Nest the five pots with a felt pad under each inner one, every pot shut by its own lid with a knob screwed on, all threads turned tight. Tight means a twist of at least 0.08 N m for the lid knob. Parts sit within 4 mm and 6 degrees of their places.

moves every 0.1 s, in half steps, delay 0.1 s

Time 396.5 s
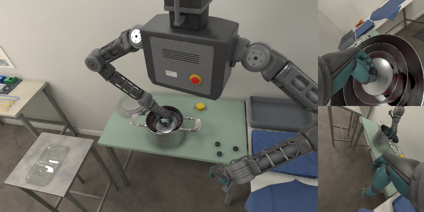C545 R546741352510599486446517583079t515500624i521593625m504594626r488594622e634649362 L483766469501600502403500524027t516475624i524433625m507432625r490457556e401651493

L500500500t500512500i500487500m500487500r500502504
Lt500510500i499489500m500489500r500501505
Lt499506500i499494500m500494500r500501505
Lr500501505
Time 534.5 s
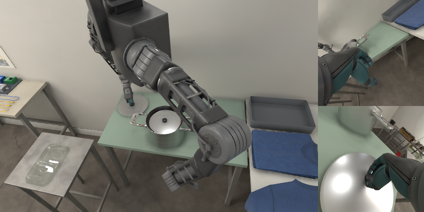C545 R419786544501600500486500401023t515527624i524565625m506565625r490542556e396655551 L505741358500600496476496403047t515484624i524422625m507422625r490459566e530611323

R499502502501632503500
R499502502500630500500
R501502504500632500500
R501502503502632501500
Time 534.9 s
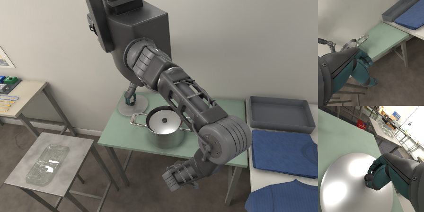C545 R419786544501600499414501449023t515527624i524565625m507565625r490542556e408655555 L505741358500600496476496403047t515484624i524422625m507422625r490459566e530611323

R501502503502632501500e538508500
R501502503502628501500
R501502503502626501500e542504501
R501502503502628501500e558500504
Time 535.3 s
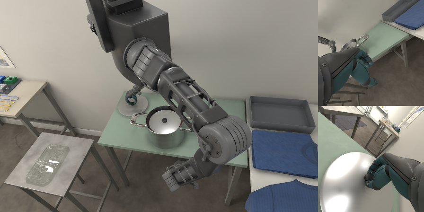C545 R420787544501600500406501534023t515527624i524565625m507565625r490542556e416656555 L505741358500600496476496403047t515484624i524422625m507422625r490459566e530611323

R501502503500630500500e565502502
R502502501500630500500e564504495
R502502501500630500500e565508487
R502502501500632500500e564514478
